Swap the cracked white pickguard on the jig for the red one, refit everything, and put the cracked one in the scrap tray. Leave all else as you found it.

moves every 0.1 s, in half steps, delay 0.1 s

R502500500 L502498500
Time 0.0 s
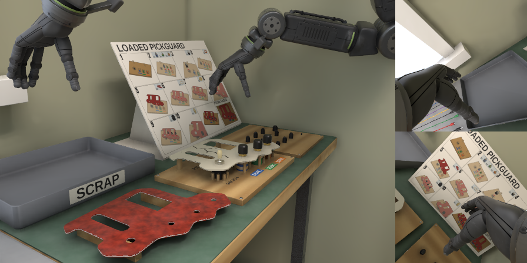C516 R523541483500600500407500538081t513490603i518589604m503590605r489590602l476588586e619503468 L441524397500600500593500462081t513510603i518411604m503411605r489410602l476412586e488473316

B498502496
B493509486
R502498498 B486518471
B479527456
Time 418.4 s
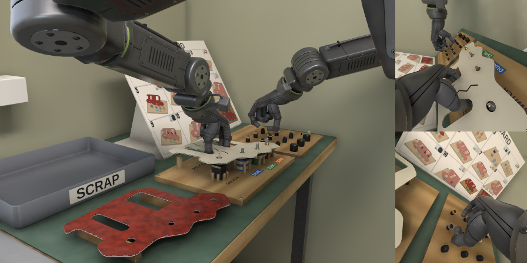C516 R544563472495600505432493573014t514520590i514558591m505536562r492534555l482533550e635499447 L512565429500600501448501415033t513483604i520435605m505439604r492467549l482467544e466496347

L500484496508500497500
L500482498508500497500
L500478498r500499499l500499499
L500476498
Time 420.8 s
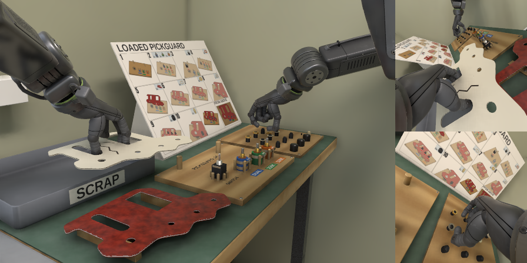C516 R544563472495600505432493573014t514520590i514558591m505536562r492534555l482533550e635499447 L460556401507600505449507414033t513483604i520435605m505439604r492465547l482465543e457489311

L385510524
L403508528
L425508528498498500500
L441506524
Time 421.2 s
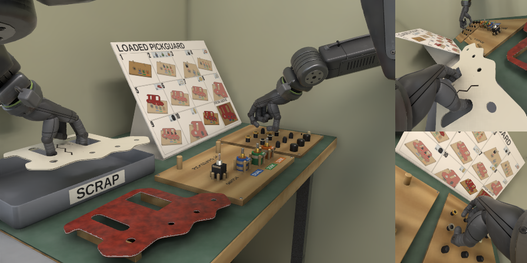C516 R544563472495600505432493573014t514520590i514558591m505536562r492534555l482533550e635499447 L441558404508600504449508414033t513483604i520435605m505439604r492465547l482465543e458493322

L458506522
L470504517498500500500
L483500512
hold
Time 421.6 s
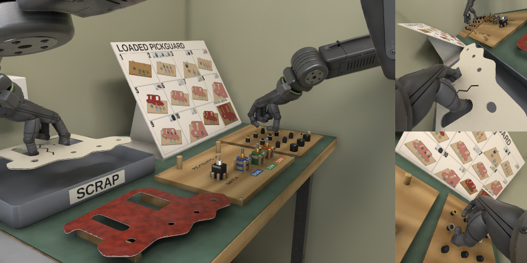C516 R544563472495600505432493573014t514520590i514558591m505536562r492534555l482533550e635499447 L432559407509600503450508414033t513483604i520435605m505439604r492465547l482465543e461496334

hold
hold
L502498496
hold
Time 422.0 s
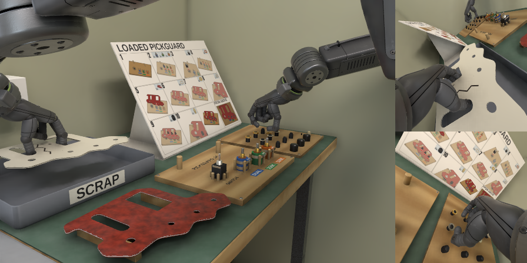C516 R544563472495600505432493573014t514520590i514558591m505536562r492534555l482533550e635499447 L431559408509600503449507414033t513483604i520435605m505439604r492465547l482465543e463496338

hold
hold
L504498498
L506496499
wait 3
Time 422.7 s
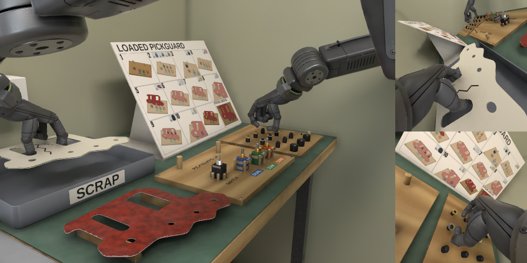C516 R544563472495600505432493573014t514520590i514558591m505536562r492534555l482533550e635499447 L431559408509600503449507414033t513483604i520435605m505439604r492465547l482465543e462496338

hold
L502506498500500504500
L502516498499500506500
L504524498497500510500
L504528498497502510500
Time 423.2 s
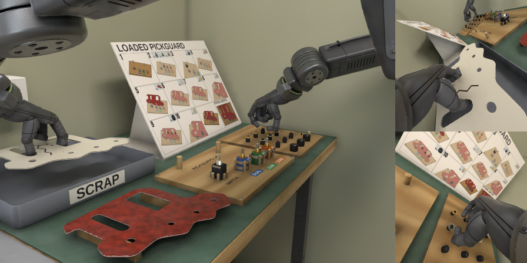C516 R544563472495600505432493573014t514520590i514558591m505536562r492534555l482533550e635499447 L431560408508600503449506414033t513483604i520435605m505439604r492465547l482465543e463496338

L504532498495502512500e509504511
L504532498497502510500
L504530498497500508500
L504528498
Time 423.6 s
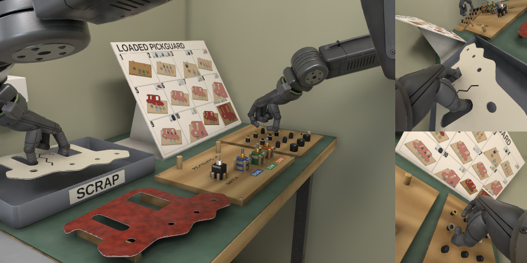C516 R544563472495600505432493573014t514520590i514558591m505536562r492534555l482533550e635499447 L431565408502600500448502414033t513483604i520435605m505439604r492465547l482465543e463497338

L502524496
L502518496t502490498i500507499m499503499r500499500
L502510498t501497500i500503500m500501500
Lt500501500i500499500m500499500r500501500
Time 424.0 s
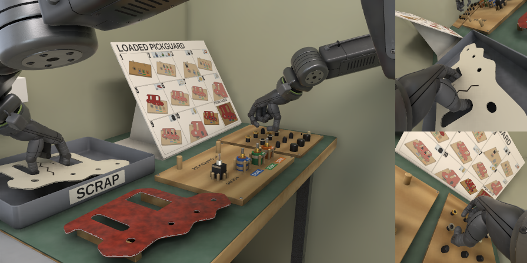C516 R544563472495600505432493573014t514520590i514558591m505536562r492534555l482533550e635499447 L431569408501600500448500414033t513483604i520435605m505439604r492465547l482465543e465499340

Lr500501500
Lt500501500i500499500m500498500
Lt500501500i500499500m500497500
Lt500504500i500496500m500493500r500500501l500500501
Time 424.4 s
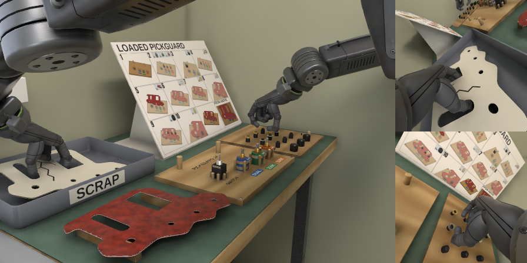C516 R544563472495600505432493573014t514520590i514558591m505536562r492534555l482533550e635499447 L431570408501600500448500414038t513486604i520432605m505438604r492465547l482465543e465500341

Lt500506501i500495501m500494501l500501503
Lt500506501i500495501m500495501r500501505l500501505
Lt500505500r500501504
Lt500503500i500498500m500497500l500500502
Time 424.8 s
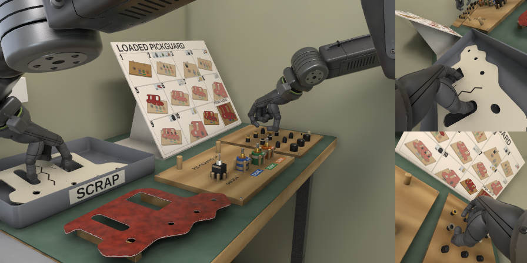C516 R544563472495600505432493573014t514520590i514558591m505536562r492534555l482533550e635499447 L431570408501600500448500414051t512492604i520427606m505431605r492466549l482466545e465500341

Lt500504500i500497500m500493500r500500502l500500501
Li500499500m500493500l500500501
Lr500500502
Lm500499500r500500502l500500501
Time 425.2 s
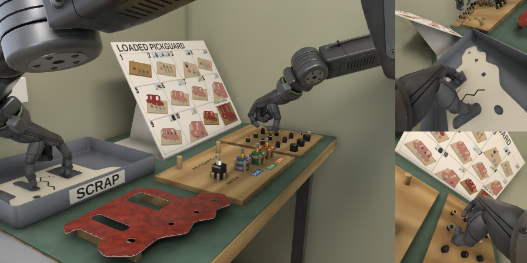C516 R544563472495600505432493573014t514520590i514558591m505536562r492534555l482533550e635499447 L431570408501600500448500414060t512496604i520424606m505424605r492466553l481466548e465500341

Lm500501500r500500502l501501502
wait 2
L504492496m500501500
L504486496
L502476498
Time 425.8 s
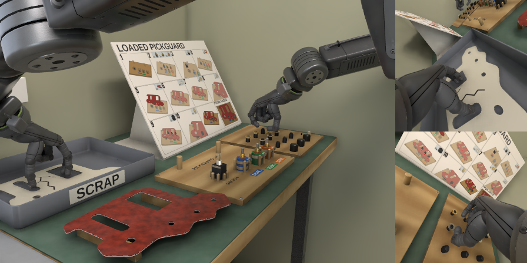C516 R544563472495600505432493573014t514520590i514558591m505536562r492534555l482533550e635499447 L431570408501600500448500414060t512497604i520424606m505424605r492466555l482467550e465500341

L502466498
L502458498
L507452495
L520450484
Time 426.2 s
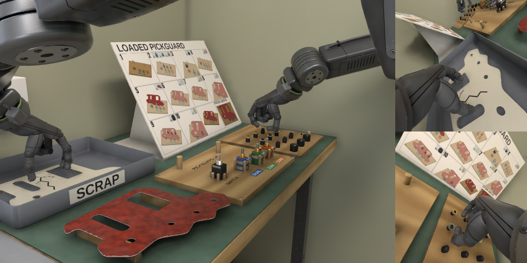C516 R544563472495600505432493573014t514520590i514558591m505536562r492534555l482533550e635499447 L431566408500600500448500414060t512497604i520424606m505424605r492466555l482467550e463497338

L537452470m500499500e470464424
L561462450e468458398
L586472430e474462379
L605480416e483466372
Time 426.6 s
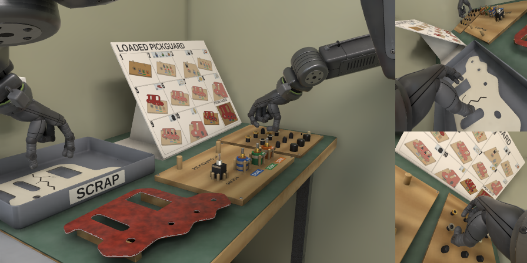C516 R544563472495600505432493573014t514520590i514558591m505536562r492534555l482533550e635499447 L433560406500600500448500414060t512497604i520424606m505424605r492466555l482467550e459492328

L614486409500502498500e493470375
L618492408
L618498408
L618502408
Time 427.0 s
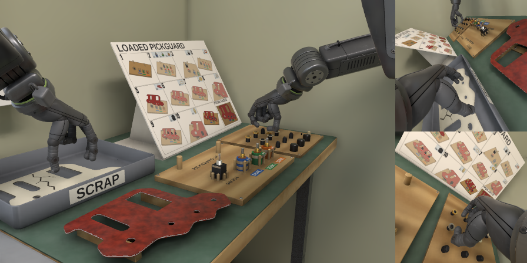C516 R544563472495600505432493573014t514520590i514558591m505536562r492534555l482533550e635499447 L448557394499600500448499414061t512497604i520424606m505424605r492466555l482467550e457487308

L616506410
L607510415
L599514422
L581520434
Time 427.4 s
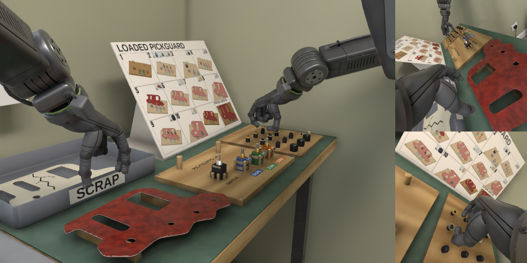C516 R544563472495600505432493573014t514520590i514558591m505536562r492534555l482533550e635499447 L468557379499600500448500415061t512497604i520424606m505424605r492466555l482467550e459484293

L565522451
L544526466
L526526481500502500500
L513524489
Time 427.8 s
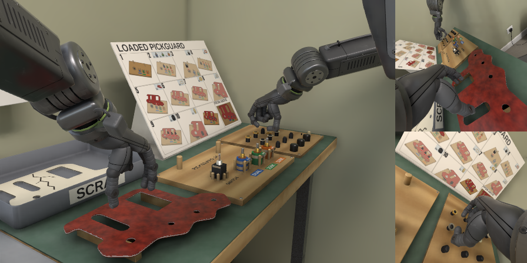C516 R544563472495600505432493573014t514520590i514558591m505536562r492534555l482533550e635499447 L479561370500600500448500415061t512497604i520424606m505424605r492466555l482467550e461484286

L506518497
hold
hold
hold
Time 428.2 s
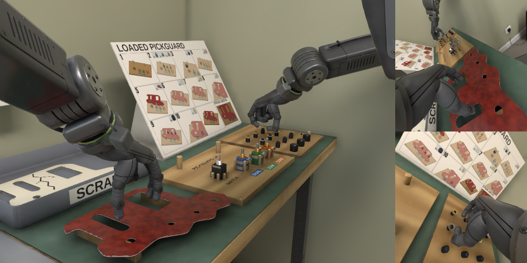C516 R544563472495600505432493573014t514520590i514558591m505536562r492534555l482533550e635499447 L480564369500600500447500415061t512497604i520424606m505424605r492466555l482467550e461484286

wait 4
L500500500
hold
hold
hold
L502510500
L502520500
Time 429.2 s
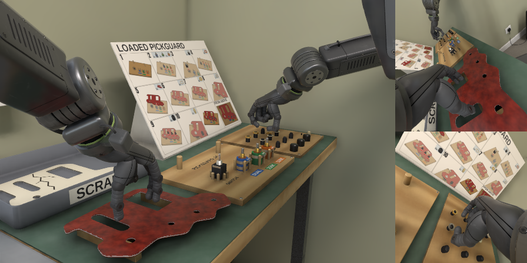C516 R544563472495600505432493573014t514520590i514558591m505536562r492534555l482533550e635499447 L480564369500600500447500415061t512497604i520424606m505424605r492466555l482467550e461485286

L502526500
L502524500t500498500i500501500m500502500e495502514
L502522498t500496500
L500520498t501490500i500503500m500505500r500500498l500500498
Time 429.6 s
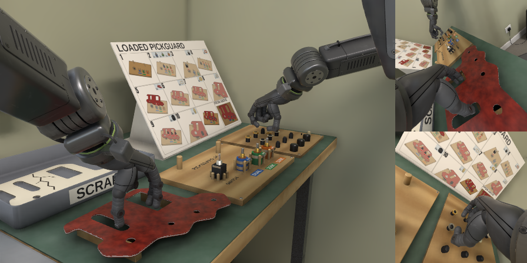C516 R544563472495600505432493573014t514520590i514558591m505536562r492534555l482533550e635499447 L480568370500600500447500415060t512497604i520425606m505424605r492466555l482467550e461486288

L500514498t500498500i500499500m500501500r499500500l500499500
Lt500503500i500500499r500500501l500500501
Lr500500501l500500501
Lt500497500i500501500m500503500
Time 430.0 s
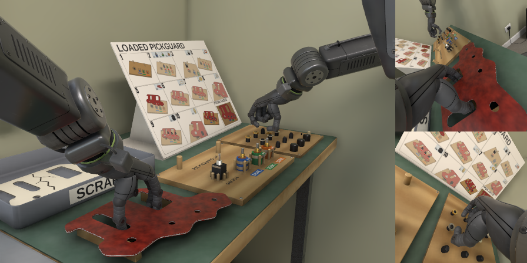C516 R544563472495600505432493573014t514520590i514558591m505536562r492534555l482533550e635499447 L480570369500600500447500415054t513493605i520425605m505426605r491467555l482467550e461486289

Lt500490500i500507500m500509500
Lt500488500i500512500m500512500
Lt500490500i500513500m500511500
L502500498t500497499i499501500m500499499
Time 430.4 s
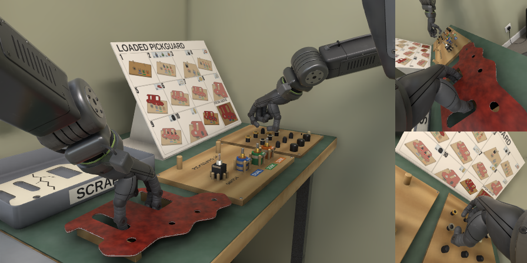C516 R544563472495600505432493573014t514520590i514558591m505536562r492534555l482533550e635499447 L480571370500600500447500415045t513489605i520430605m505433606r492466556l482467550e461486289

Lt501489498i499502500m500499499r500500498l500500498
Lt502481496i499505499m500503498l501500498
Lt502483497i499507499m500506498r500500497l501500498
L502500500t502483497i499512499m500509498l501500498
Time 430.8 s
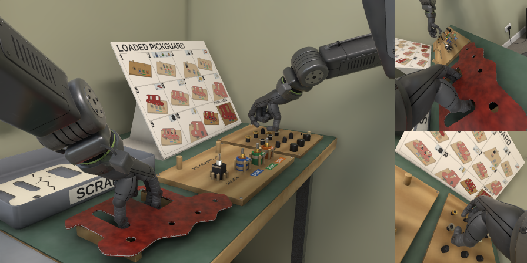C516 R544563472495600505432493573014t514520590i514558591m505536562r492534555l482533550e635499447 L480571369500600500447500415041t513485604i520430605m505434605r492467554l482467549e461486289

Lt501488498i499514499m500509499r500500498
Lr500500498l500500498
Lt500488498i499512499r500500498l500500498
hold
Lt501486497i499510499m499505499r500500498l500499498
hold
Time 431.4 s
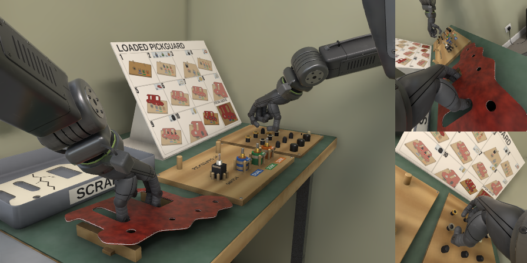C516 R544563472495600505432493573014t514520590i514558591m505536562r492534555l482533550e635499447 L480571370500600500447500415034t513482603i520434605m505439604r492467550l482467545e461486289

L500498498500500500500
L500494498502498498500r500499499l500499499
L500488498504498496500
L500478500509498495500
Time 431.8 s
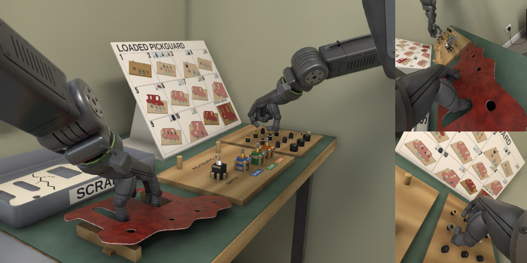C516 R544563472495600505432493573014t514520590i514558591m505536562r492534555l482533550e635499447 L480570369501600500448501415033t513482603i520433605m505438605r492466549l482466544e461486289

L500468498509498495500
L498458498511498495500t501486498r500499499
L500450498509498495500
L502444504507498495500
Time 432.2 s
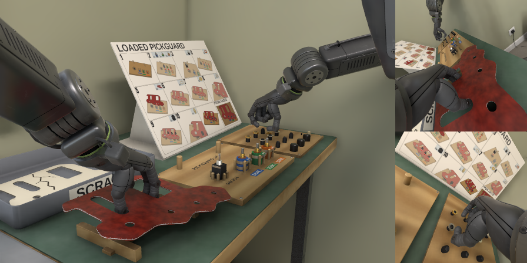C516 R544563472495600505432493573014t514520590i514558591m505536562r492534555l482533550e635499447 L479567370503600504448505414033t513482603i520433605m505438605r492466548l482465543e461485286

L507444511
L521454534500500496500r499499499
L536466562498500496500
L553478592498500496500
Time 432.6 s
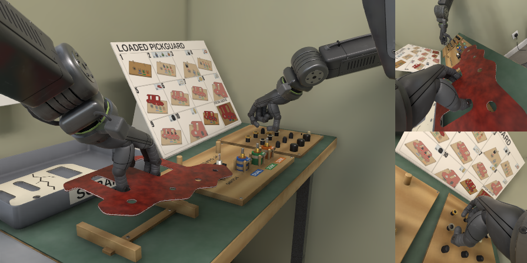C516 R544563472495600505432493573014t514520590i514558591m505536562r492534555l482533550e635499447 L481558372506600507449509414034t513482604i520433605m505438605r492465547l482465543e462483284

L564486615499500494500
L573492628e474526634
L577496633498500496500e481522647
L578498635498500496500
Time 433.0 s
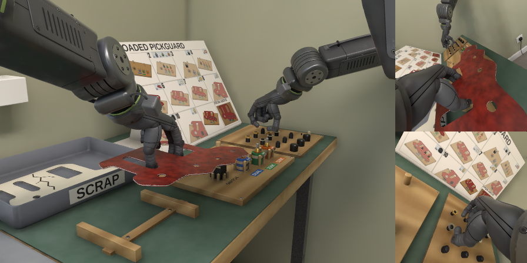C516 R544563472495600505432493573014t514520590i514558591m505536562r492534555l482533550e635499447 L490556389508599505449509414034t513482604i520433605m505438605r491464547l482465543e458486298

L579500633498500496500
L575502630498500496500
L572504622498498496500
L561506605498498496500
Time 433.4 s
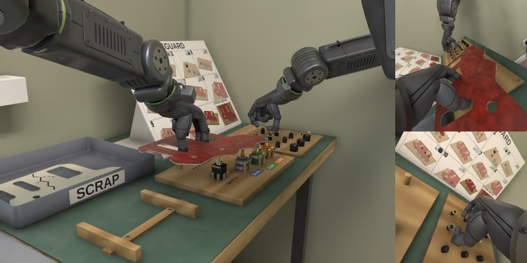C516 R544563472495600505432493573014t514520590i514558591m505536562r492534555l482533550e635499447 L501556410511599504449509414034t513482604i520433605m505438605r491464547l482465543e457490321

L553506588500498496500
L539506568500500496500
L531506551500500496500
L522506538500500496500
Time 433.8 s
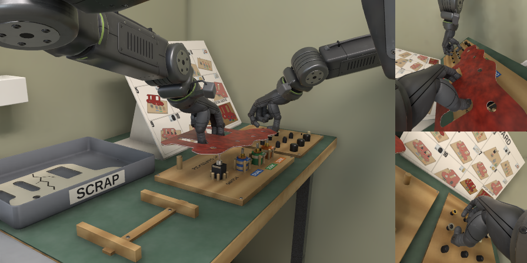C516 R544563472495600505432493573014t514520590i514558591m505536562r492534555l482533550e635499447 L509558424513599503450509414034t513482604i520433605m505438605r491464547l482465543e462494337

L517504528
Lt500486497
L505500507
hold
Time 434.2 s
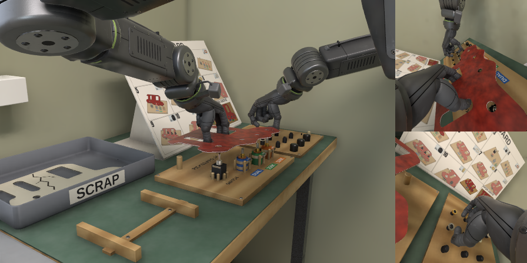C516 R544563472495600505432493573014t514520590i514558591m505536562r492534555l482533550e635499447 L512558429514599503450509414034t512482604i520433605m505438605r491464547l482465543e464495343

L502498498
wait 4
L500498496
Le500494504
hold
hold
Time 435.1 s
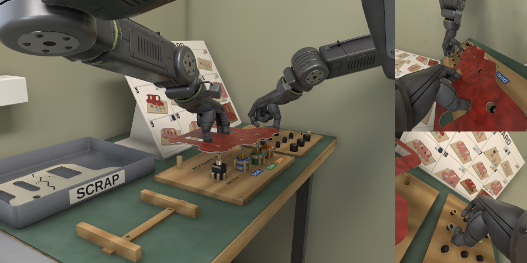C516 R544563472495600505432493573014t514520590i514558591m505536562r492534555l482533550e635499447 L512558429514599503450510414033t511482603i520433605m505438605r491464547l482465543e464495343

Lt502486498
hold
hold
L502500496
L502502496500498500500
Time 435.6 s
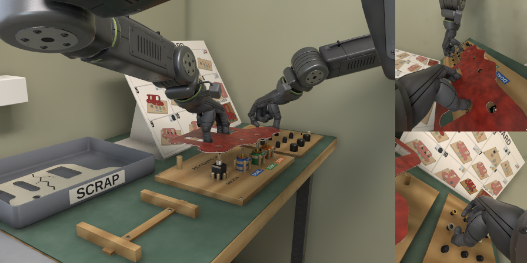C516 R544563472495600505432493573014t514520590i514558591m505536562r492534555l482533550e635499447 L512558429514599503450510414034t512482604i520433605m505438605r491464547l482465543e464495343

L502504496
L502508496
L502512496
L502516496
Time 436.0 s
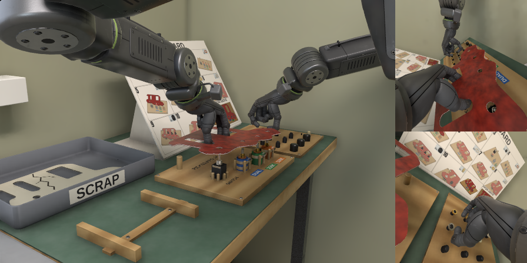C516 R544563472495600505432493573014t514520590i514558591m505536562r492534555l482533550e635499447 L512559428514599503451510413034t512482604i520433605m505438605r491464547l482465543e464495343

L502520498
L502522498
L500520498
L500516498
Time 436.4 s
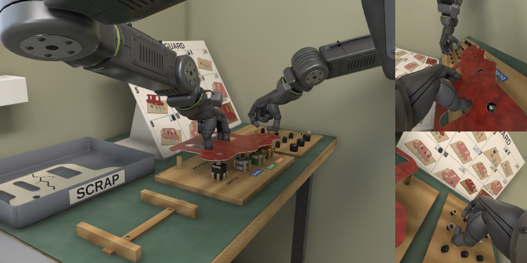C516 R544563472495600505432493573014t514520590i514558591m505536562r492534555l482533550e635499447 L512563428515599503451510413034t512482604i520433605m505438605r491464547l482465543e465497344

L500510498
Lt503486498
L500502496
hold
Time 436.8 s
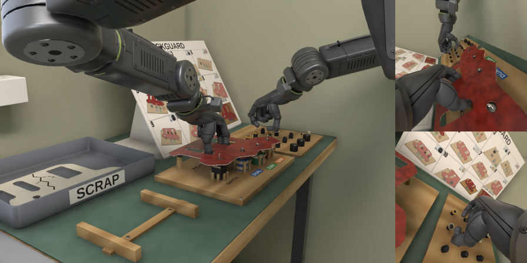C516 R544563472495600505432493573014t514520590i514558591m505536562r492534555l482533550e635499447 L512565428514599503451510413034t512482604i520433605m505438605r491464547l482465543e465498344

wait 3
L500498498502500500500
L500500498
L500502498502502500500
L500504498
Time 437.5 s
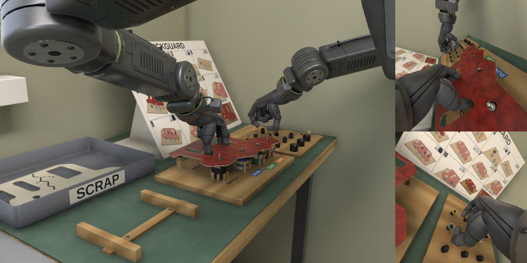C516 R544563472495600505432493573014t514520590i514558591m505536562r492534555l482533550e635499447 L512565428514599503451510413034t513483604i520433605m505439605r491464547l482465543e465498343

L500504498
L500506498t500485497
L500506498
L500506498
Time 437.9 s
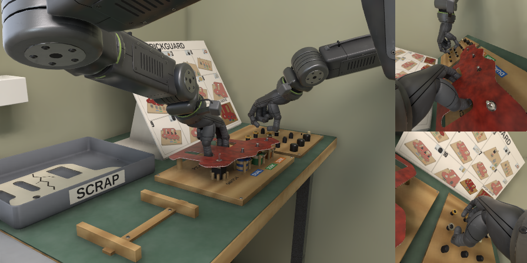C516 R544563472495600505432493573014t514520590i514558591m505536562r492534555l482533550e635499447 L512566428514599503450510414034t513482604i520433605m505439605r491464547l482465543e466499343

L500506498
hold
hold
hold
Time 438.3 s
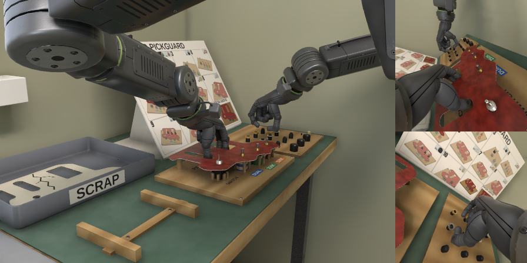C516 R544563472495600505432493573014t514520590i514558591m505536562r492534555l482533550e635499447 L512567429514599503450510414034t512482604i520433605m505438605r491464547l482465543e466499344

Lt501490498i500508499m500504499
Lt500497500i500503500m500501500
Lt500501500i500499500m500499500
Lt500501500m500499500
Lt500501500i500499500m500498500
Lt500501500i500499500
